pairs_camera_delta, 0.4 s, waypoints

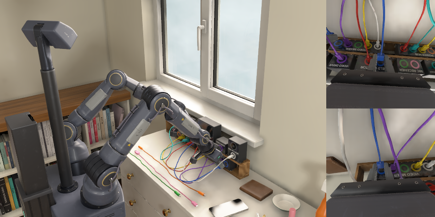R 267 265 1607, 49 64 59, -54 -31 78, 20. L 172 151 1719, 49 64 59, -54 -31 78, 20. Base. Camera 927, -4 -92 -39

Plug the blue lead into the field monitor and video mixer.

R: position x=-1 y=-1 z=+1 rotation rx=-0.1 ry=+0.0 rz=+0.1 grip=-20 | L: position x=-2 y=-1 z=+1 rotation rx=+0.0 ry=-0.1 rz=+0.0 grip=-20 | base forward=+0 left=+0 turn_left=+0.0
